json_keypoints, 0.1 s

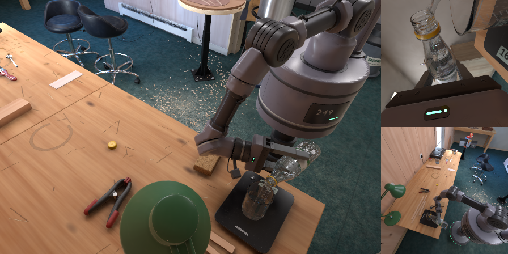R 369 -207 139, 37 93 -3, 3 -4 -100, 59. Camera 755 -601 707, -70 13 -70, 14 99 5
{"arm": {"points": [324.8, -317.9, 142.3, 368.2, -204.9, 178.4, 370.4, -208.2, 99.2]}}

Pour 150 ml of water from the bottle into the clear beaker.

{"arm": {"points": [325.0, -318.5, 143.4, 368.5, -205.7, 178.6, 370.4, -208.6, 101.8]}}
